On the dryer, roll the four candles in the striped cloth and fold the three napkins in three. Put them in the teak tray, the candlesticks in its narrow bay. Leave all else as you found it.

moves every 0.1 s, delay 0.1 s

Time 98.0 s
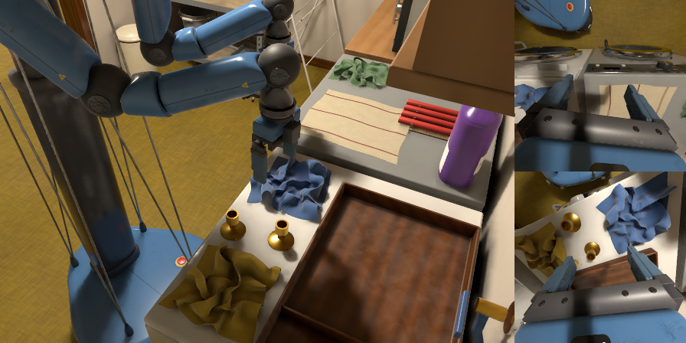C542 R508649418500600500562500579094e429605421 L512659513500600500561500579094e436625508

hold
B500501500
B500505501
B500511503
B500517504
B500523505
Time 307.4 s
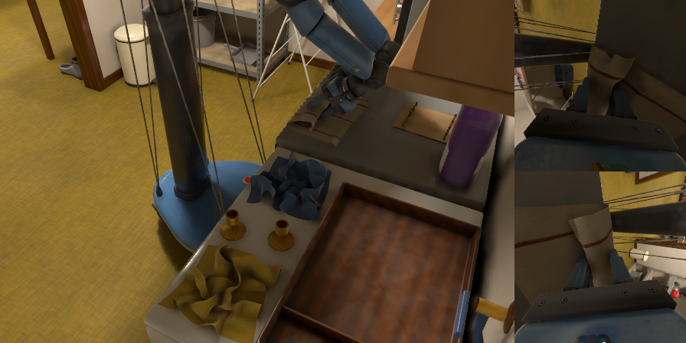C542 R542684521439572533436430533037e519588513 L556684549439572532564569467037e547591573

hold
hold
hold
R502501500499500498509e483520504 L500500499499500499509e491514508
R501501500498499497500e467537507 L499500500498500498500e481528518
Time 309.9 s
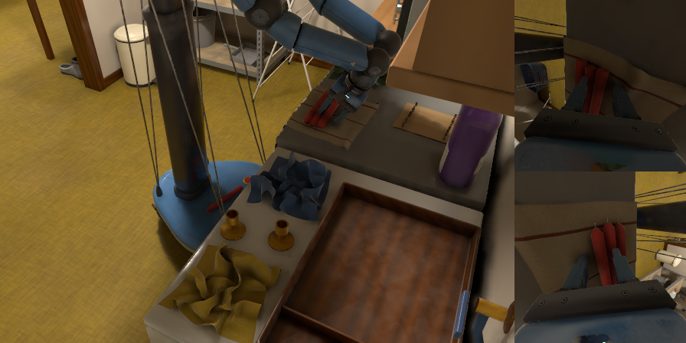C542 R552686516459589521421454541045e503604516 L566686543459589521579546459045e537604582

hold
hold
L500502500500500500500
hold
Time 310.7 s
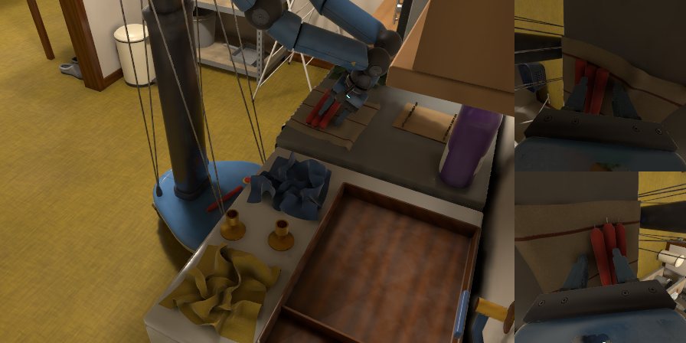C542 R553686516460589521421455541045e503604516 L566686543460589521579545459045e537604582

hold
hold
hold
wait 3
R496500501500500500540 L497500502500500500540
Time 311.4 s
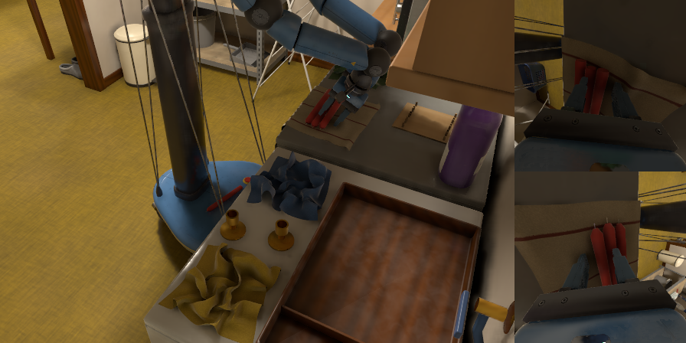C542 R553686516460589521421455541045e503604516 L566686543460589521579545459045e537604582

R492497503499500499540 L493497504499500499540
R490495505499500499540 L491495505499500499540
R490494505500500499540 L490494505500500499540
R494496504500500500534 L493495503500500500540
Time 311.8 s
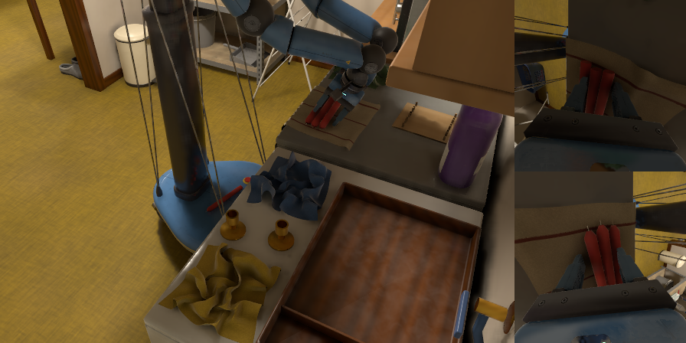C542 R550685517461590520420457542067e497609517 L564685544461590520580544458052e533608586

L497498501500500500534
hold
hold
hold
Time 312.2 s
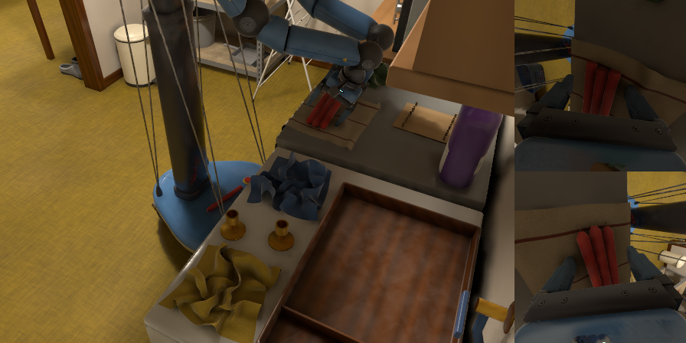C542 R549684518462590520420457542093e495610518 L562684545461590520580544458093e530610588

hold
hold
hold
R500502499500500500500 L502502500
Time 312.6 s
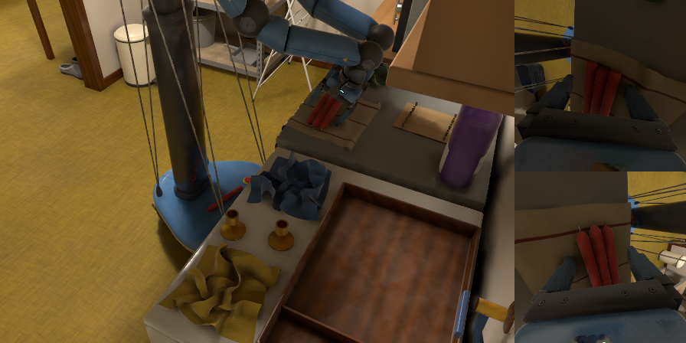C542 R549684518462590520420457542093e495610518 L562684545461590520580543458093e530610588

R502502498 L503502499500500500500
R503502497499500499500 L503502499499500499500
R505503497499500498500 L504502498499500498500
R506503497499500498500 L505503498499500498500
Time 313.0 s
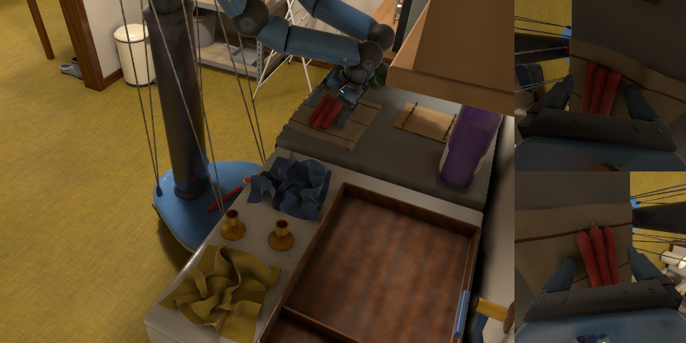C542 R549684517463591519419459542093e495610518 L563684545463591519580542458093e531610587

R506503497499500498500 L505503497499500498500
R506503497499500498500 L505503497499500498500
R506503497499500498500 L505503497499500498500
R506503497499500498500 L505502498499500498500
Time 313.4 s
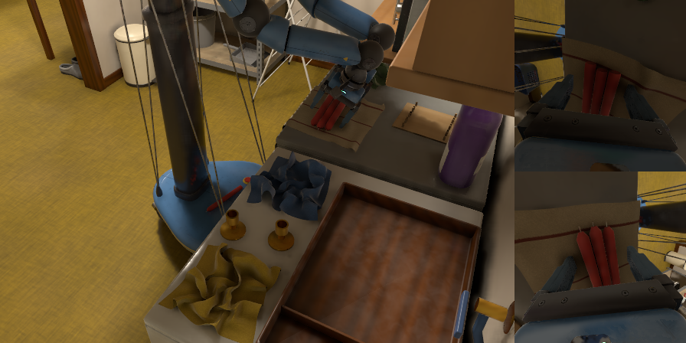C542 R552684516467593517418463543093e495610518 L565684543466592518582538457093e531610587

R506503496499500498500 L505502498499500498500
R506503496499500498500 L505503498499500498500
R506503497499500498500 L505503497499500498500
R506503497499500498500 L505502498499500498500
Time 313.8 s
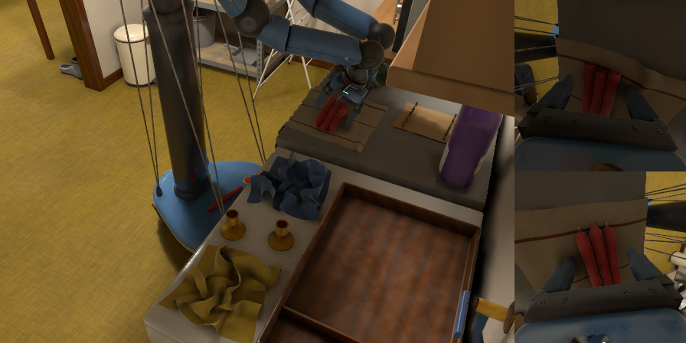C542 R554685515470594515416466543093e496610518 L567685542469594516583534456093e531610588

R506502497499500498500 L505502498499500498500
R506502496499500498500 L505503497499500498500
R506503497499500498500 L505502497499500498500
R506503497499500498500 L505502498499500498500
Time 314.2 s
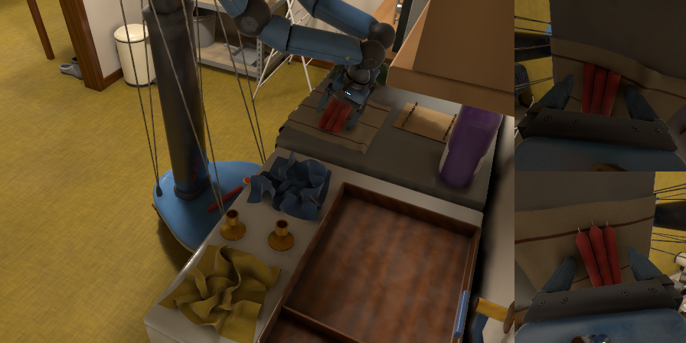C542 R557686514473595514415470544093e496609518 L569685541473595514584531456093e530610588

R505502497499500498500 L505502498499500498500
R505502497499500498500 L505502497499500498500
R505502497499500498500 L505502497499500498500
R505502497499500499500 L504502498499500498500
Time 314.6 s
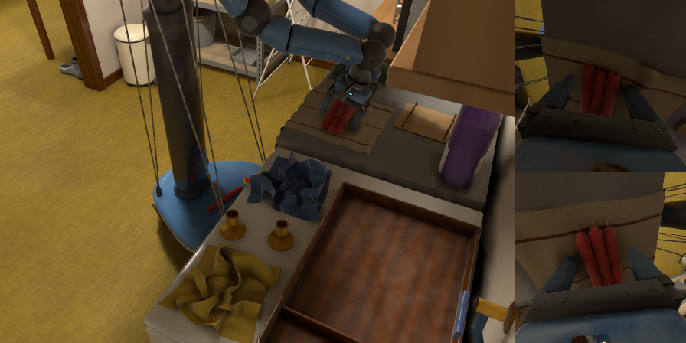C542 R559686512477597512414474544093e496609518 L571686540476596512585527455093e531610588

R504502498499500499500 L504502498499500498500
R503502498
R502502499500500499500 L502501499
hold
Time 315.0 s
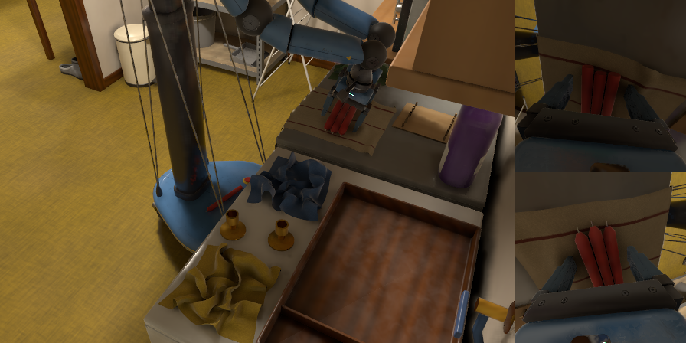C542 R560686512479597511414476545093e497609517 L573686540478597511586524455093e530610588

hold
L500501500
hold
R500499500 L500499500500500500500
R500491500499500498500 L500491500499500498500
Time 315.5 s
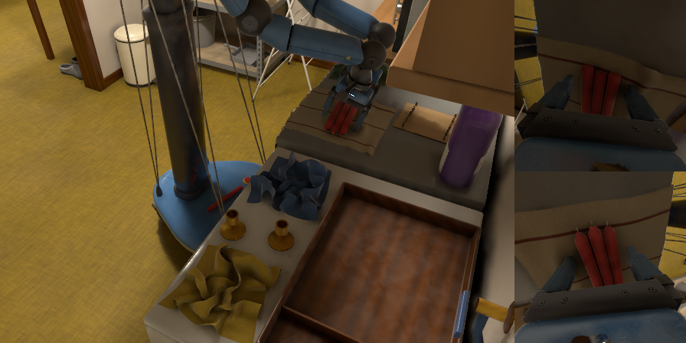C542 R561686512479597511414477545093e497609517 L573686539479597511586524455094e531610587

R500481500497500496500 L500481500497500495500
R499472501496500493500 L498472501496500492500
R496467501495500491500 L496468503495501491500
R488471498496500492500 L492473508493503495500
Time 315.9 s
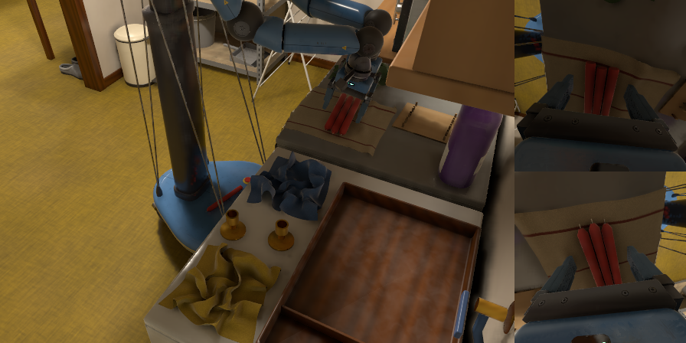C542 R561677512487599506412486545094e491613519 L573677539487599506588514454094e525614592

R481478494498500495500 L488481514491505500500
R472483487498500497500 L483486521491505502500
R463486481498500497500 L479489527491506502500
R456488478498500497500 L475491531490506502500
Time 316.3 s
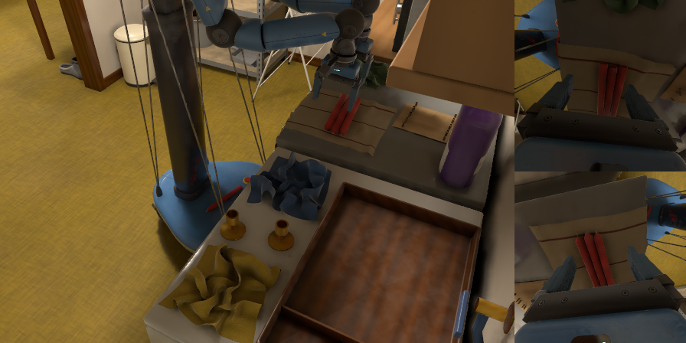C542 R551668508495600502411495546094e477618520 L567669547489599494585506447094e516619603

R454490475498500497500 L473493532490506502500
R457493474499501498500 L475496529492505502500
R461497474499501499500 L478499524493505502500
R466499472499501499500 L482500520495505503500
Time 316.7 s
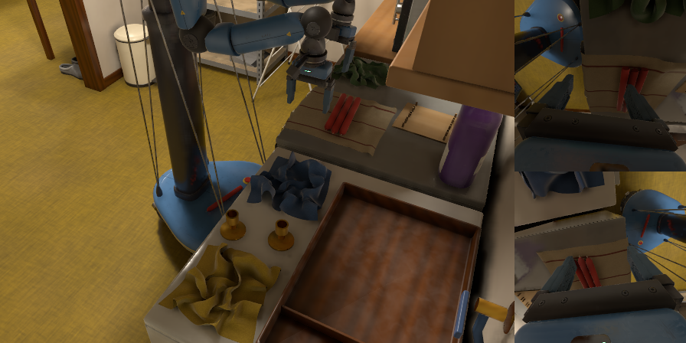C542 R532664497500600500412500547094e460623522 L556666560485597481580500440094e503623616

R469499471500501500500 L484501518496504504500
R469499470500502501500 L485502517496504504500
R468499469 L485502516497504504500
R468499469499502500500 L485501516497503504500
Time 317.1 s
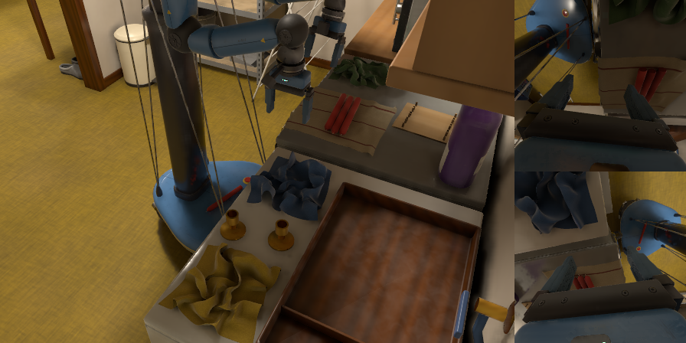C542 R518663484501600500413500549094e451623524 L549667568479595476575500434094e494623623

R469499469499502500500 L485501515496503503500
R469499468500502501500 L485502514496504503500
R469500468500502501500 L486503514497504504500
R469500469 L487503513497504504500
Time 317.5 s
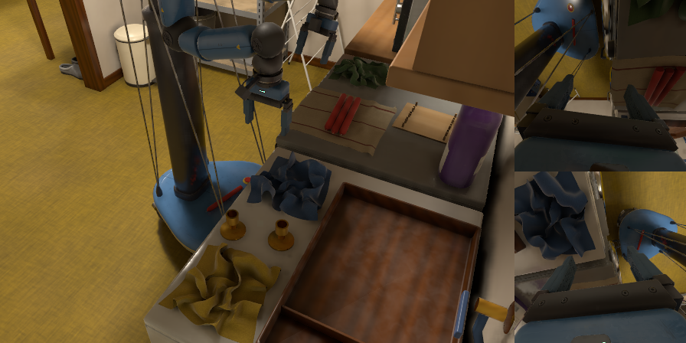C542 R503663471501600500414501551094e448623525 L542667574473592472572500430094e488623626

R469500471499502501500 L486503512496504504500
R469500473499503501500 L486503513496503503500
R468501476500503500500 L484503513497503503500
R467501478500504500500 L484504512498503503500
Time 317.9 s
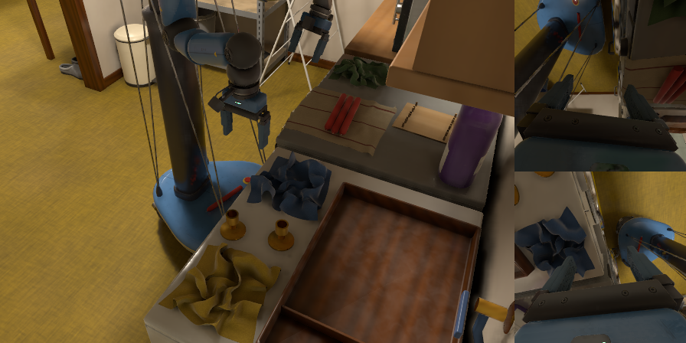C542 R490663458500600500416501554094e448623524 L536669580466589468568500427094e482622627

R466502479499505501500 L484505511498502503500
R464504481499505501500 L484507510498502503500
R462505484500505500500 L483509509498502503500
R461506487500505500500 L483510509498502503500
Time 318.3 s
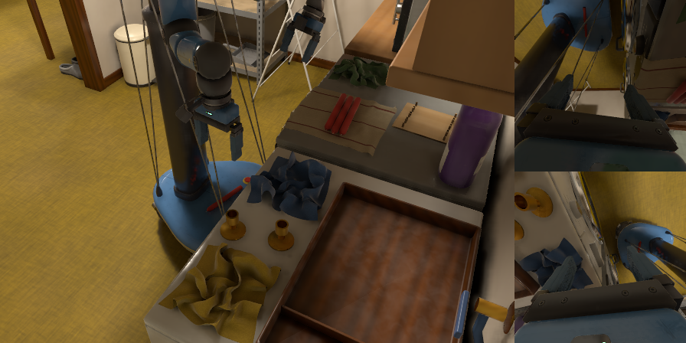C542 R474664450501600500420501560094e448623524 L529671585461586466565500424094e476621628

R460508488500506501500 L483511509498502503500
R458509490500506501500 L483512508497501502500
R457509492499505501500 L482513507498501502500
R456510494499505501500 L482514507498502503500
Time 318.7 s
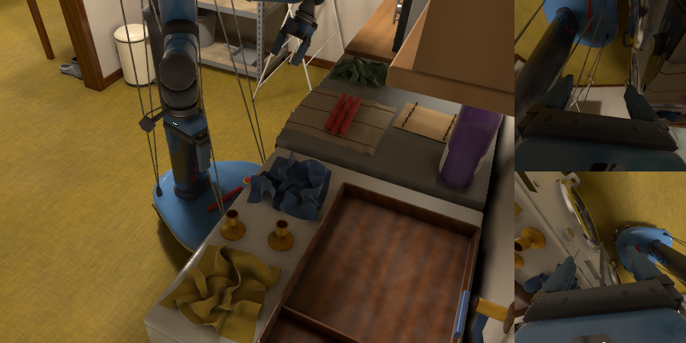C542 R456667445501600500425501566094e448623523 L521676588457583464564500423094e470619628

R456511495500506500500 L483515506498502503500
R460511496500505500500 L484514505498502503500
R466509497500504501500 L486512504
R475507498500503501500 L490509503499501501500
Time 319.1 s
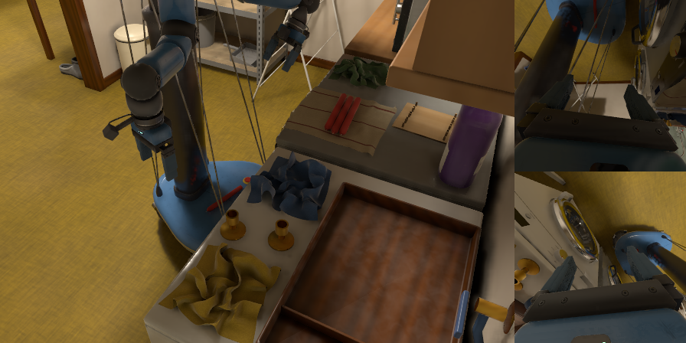C542 R438672443501600500430501572094e447623523 L514683591452580463561500421094e466618627

R483505499500502501500 L493506502499501501500
R492502500
hold
hold
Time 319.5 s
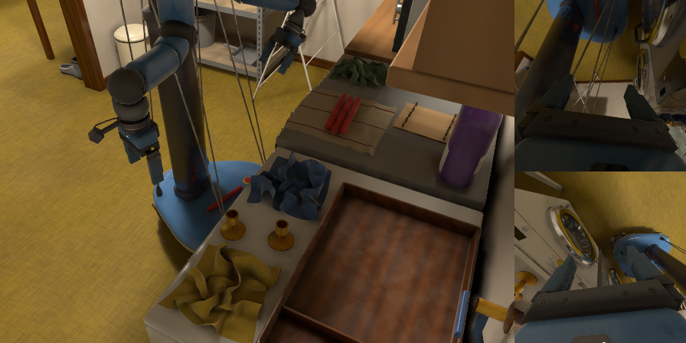C542 R432674443500600500432500574094e447623521 L512685592451579462561500420094e464617627

hold
hold
L502500503502499498460
L504501507504499495460
